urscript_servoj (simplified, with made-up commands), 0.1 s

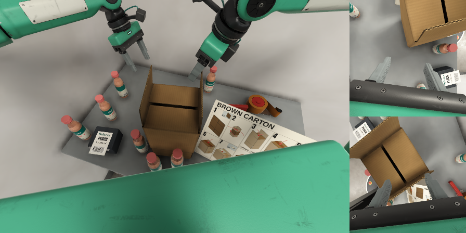R joints 123 52 -104 132 103 -68 30, 447 -140 457, 23 27 -94, 76 -65 0, 70. L joints 99 24 -98 82 119 -80 -76, 614 36 373, -22 -27 -94, -76 65 -1, 69. Torso joints 733. Base. Head -10 58. Camera 123 -13 748, 51 -9 -85, -17 -99 0
right: servoj([2.1531, 0.8996, -1.8231, 2.3052, 1.7969, -1.1791, 0.5255])
right: rq_move(93)
left: servoj([1.7329, 0.4192, -1.7184, 1.4373, 2.0697, -1.4006, -1.3186])
left: rq_move(94)
set_torso([0.733])
set_base([0.000, 0.000, 0.0000])
set_head([-0.1731, 1.0178])

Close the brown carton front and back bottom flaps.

right: servoj([2.1465, 0.9390, -1.8173, 2.3275, 1.8055, -1.1824, 0.4571])
left: servoj([1.7349, 0.4419, -1.7266, 1.4902, 2.0558, -1.3673, -1.2479])
set_base([0.000, 0.000, 0.0001])
set_head([-0.1720, 1.0172])
